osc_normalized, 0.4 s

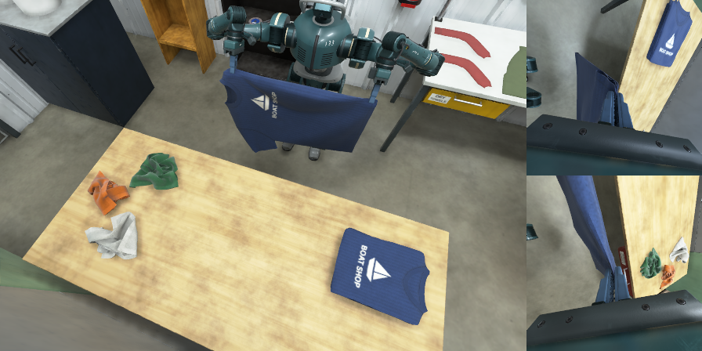R 439 -302 1142, 47 0 -88, 88 0 47, 4. L 438 298 1150, 48 0 -88, 88 0 48, 3. Base. Camera 1284 155 1936, -43 -18 -88, -33 94 -3

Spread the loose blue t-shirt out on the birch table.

[0.000, 0.000, 0.000, 0.000, 0.000, 0.000, 0.93, 0.000, 0.000, 0.000, 0.000, 0.000, 0.000, 1.00, -0.052, 0.106, -0.043]
